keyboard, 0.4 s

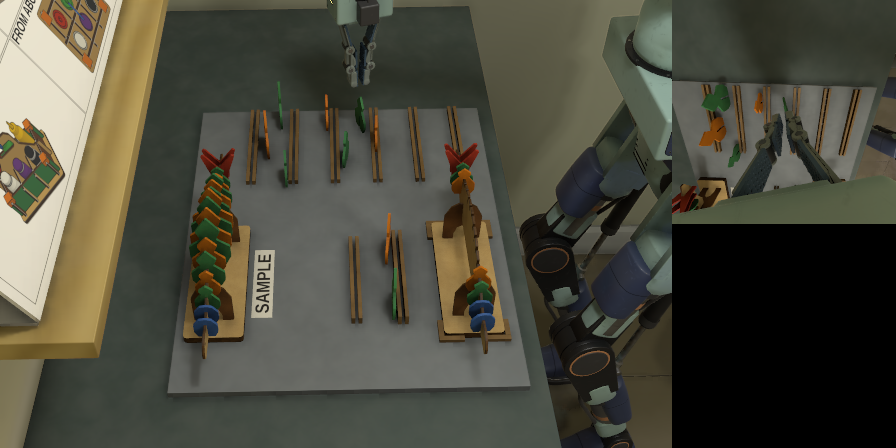R 30 967 1294, 0 100 0, 95 0 31, 8. Base. Camera 1097, -1 72 70, 100 1 0

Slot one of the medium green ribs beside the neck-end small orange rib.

> d5 f34 s3 z12
